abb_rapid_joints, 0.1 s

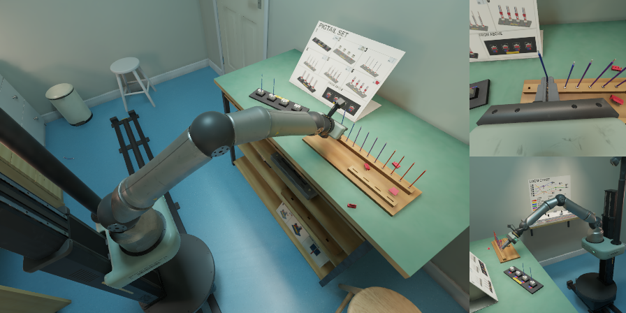R joints 21 48 23 76 -9 4 -10, 845 -64 84, 83 8 -55, 9 -100 0, 2. Torso joints 377. Base. Camera 224 -435 697, 26 58 -77, 87 -49 -8
MoveAbsJ [21.0,48.0,22.7,75.8,-9.5,3.5,-10.2], vmax, fine, tool0;
g_MoveTo 2.0;
Set_torso [377.4];
Set_base [0.0,0.0,0.0];

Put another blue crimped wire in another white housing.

MoveAbsJ [14.1,44.8,16.4,78.8,-7.3,2.2,-6.7], vmax, fine, tool0;
g_MoveTo 0.0;
